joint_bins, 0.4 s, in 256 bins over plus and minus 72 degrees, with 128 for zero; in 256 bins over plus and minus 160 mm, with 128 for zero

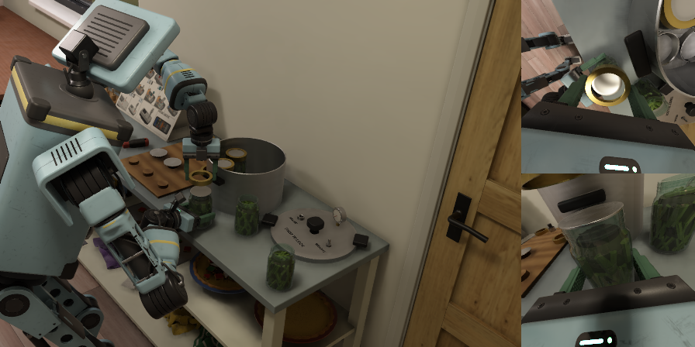R joints 48 26 -79 115 -44 -59 -101, 445 8 45, 90 39 -20, 39 -92 -1, 75. L joints 136 12 -116 102 109 -66 150, 442 20 166, 0 0 -100, 94 -35 0, 72. Torso joints 436. Base. Camera -151 -1441 1082, 42 76 -49, 89 -44 7

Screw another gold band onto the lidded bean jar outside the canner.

128 128 128 128 128 128 128 160 123 123 123 127 123 134 131 148 128 128 128 128
